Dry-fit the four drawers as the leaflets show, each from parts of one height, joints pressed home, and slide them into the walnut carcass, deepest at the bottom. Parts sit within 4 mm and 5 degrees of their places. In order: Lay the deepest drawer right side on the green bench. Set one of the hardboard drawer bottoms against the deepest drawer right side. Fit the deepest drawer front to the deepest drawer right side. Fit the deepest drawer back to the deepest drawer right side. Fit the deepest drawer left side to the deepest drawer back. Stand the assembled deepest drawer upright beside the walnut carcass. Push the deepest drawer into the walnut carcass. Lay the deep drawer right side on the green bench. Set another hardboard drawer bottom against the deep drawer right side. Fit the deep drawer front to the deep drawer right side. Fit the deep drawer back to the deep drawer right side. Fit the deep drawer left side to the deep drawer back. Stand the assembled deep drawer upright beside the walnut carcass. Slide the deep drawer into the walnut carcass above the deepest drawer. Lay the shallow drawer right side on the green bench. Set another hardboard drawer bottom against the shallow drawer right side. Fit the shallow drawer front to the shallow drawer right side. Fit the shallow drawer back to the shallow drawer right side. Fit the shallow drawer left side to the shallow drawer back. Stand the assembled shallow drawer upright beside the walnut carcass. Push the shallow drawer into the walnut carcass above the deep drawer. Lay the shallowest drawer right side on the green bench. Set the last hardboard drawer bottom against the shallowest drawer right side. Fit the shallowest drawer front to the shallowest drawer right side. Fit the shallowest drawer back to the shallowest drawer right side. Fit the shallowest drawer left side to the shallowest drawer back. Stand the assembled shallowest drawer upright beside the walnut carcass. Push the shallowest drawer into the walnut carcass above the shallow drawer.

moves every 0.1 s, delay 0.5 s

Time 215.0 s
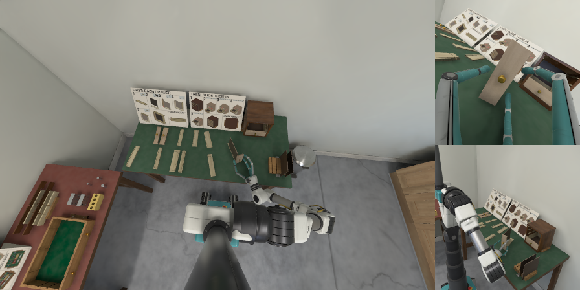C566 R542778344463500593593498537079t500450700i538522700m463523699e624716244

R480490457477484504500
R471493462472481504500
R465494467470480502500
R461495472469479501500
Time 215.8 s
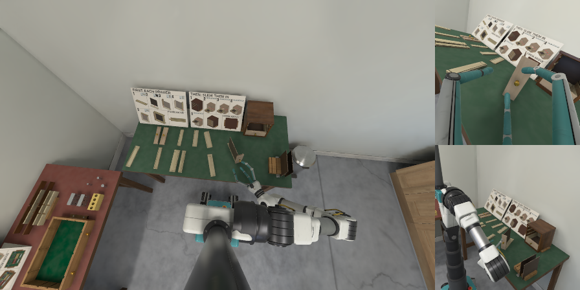C566 R533771324443525578582518554076t500455700i538522700m462522699e637696240

R473495503488490495500e489523501
R476497508489492494500
R475498513489492492500
R469497526487491488500
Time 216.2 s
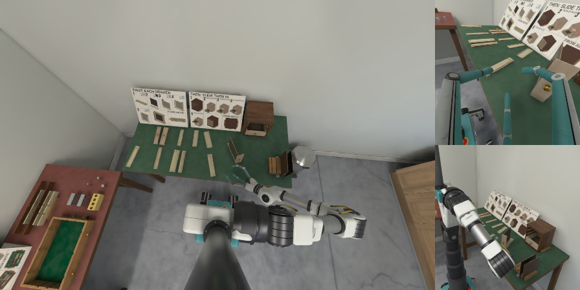C566 R520772316430549553571535561076t500455700i538522700m462522699e638692242

R463496541486490484500
R463496553487492480500
R465496558488495478500
R469496560490499477500
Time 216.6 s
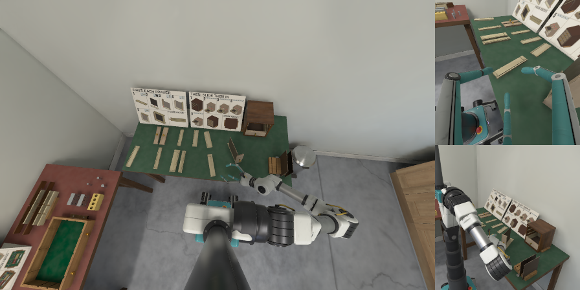C566 R512772318428559538566540564076t500455700i538522700m462522699e634701245

R471496560491502477500
R473496561491506477500
R474496562491509476500
R475496563491513476500
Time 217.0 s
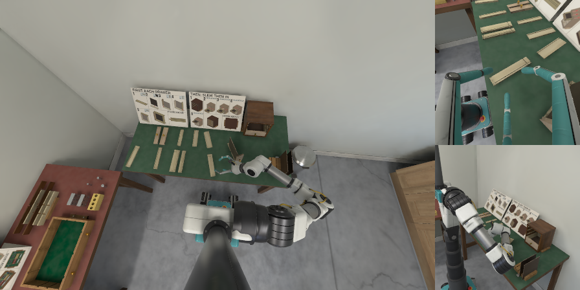C566 R500772332439576521567536564076t500455700i538522700m462522699e619717268

R475496563490517475500
R477498563488523476500
R482502562487525478500
R496511558490521483500
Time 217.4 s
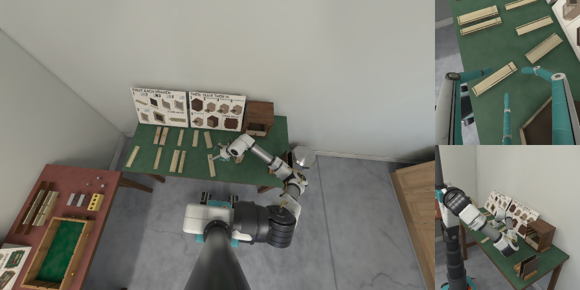C566 R493773352461591514578524557076t500455700i538522700m462522699e597719297

R509521553494514489500
R522529548
R526531544500503498500
R525528536
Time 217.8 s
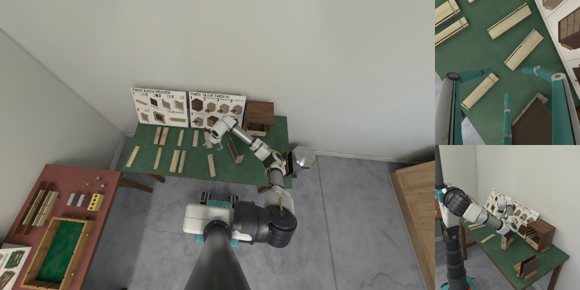C567 R488773374490599505593507535076t500455700i538522700m462522699e569709319

R518522527
R511513515
hold
hold
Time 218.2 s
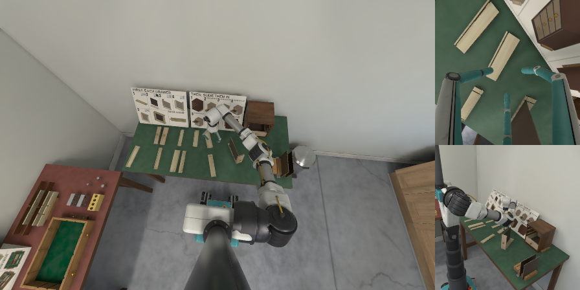C567 R494781390500600499597500523076t500455700i538522700m462522699e556702326

hold
hold
hold
hold
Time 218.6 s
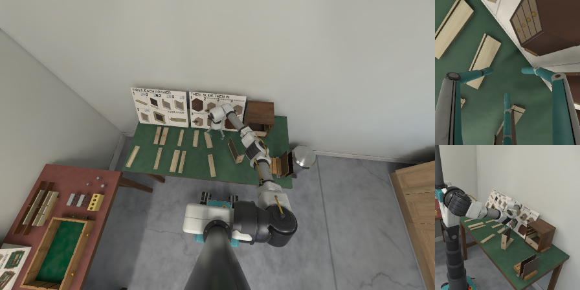C567 R499787397500600499597500523076t500455700i538522700m462522699e552700327

hold
R500499499
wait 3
B500502500
B500512501
B500527503
B499539504
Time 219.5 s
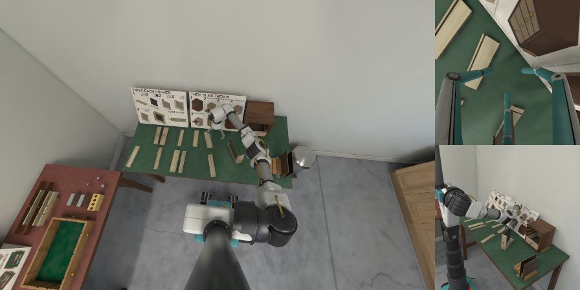C567 R499787398500600500597500523076t500455700i538522700m462522699e552700327

B499539504
B499528503
hold
hold
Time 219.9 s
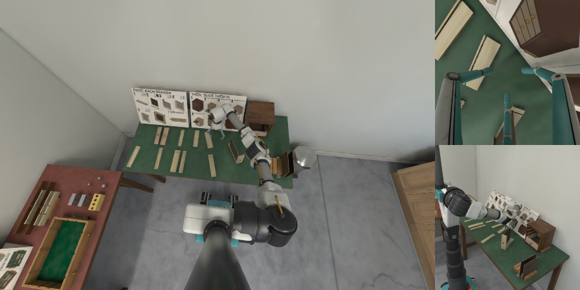C566 R495787398499600500597501523076t500455700i538522700m462522699e546700327

hold
hold
hold
hold
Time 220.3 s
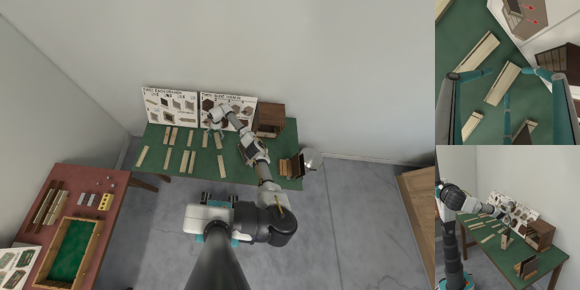C567 R502788397502600500597498523076t500455700i538522700m462522699e558700326

R495507499500501499500t500501500i499499500m501500500 B500500500
R496515499t500503500i496498500m504498500
R498520498t500510498i488493498m512493498
R500518498t500503500i497498500m503498500
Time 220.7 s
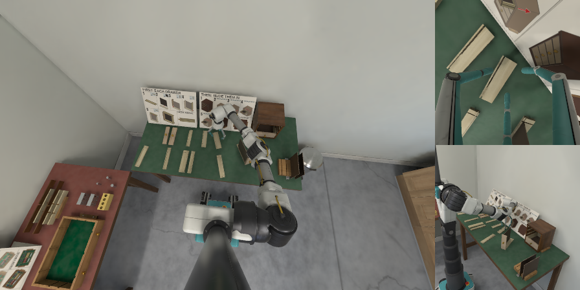C567 R499787398500600500597500523076t500455700i538522700m462522699e552700327

R499512498t500498500i504502500m496502500
Rm494504501
Rt500498500
hold
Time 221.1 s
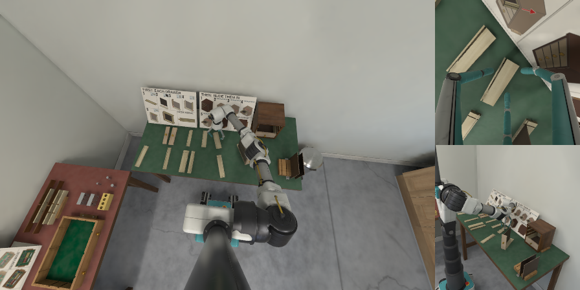C567 R499791398501600500598499522064t500460699i533519699m467519699e550701326

Ri501501501
Rt500499501
Rt500504500i496498500m504498500
Rt500505500
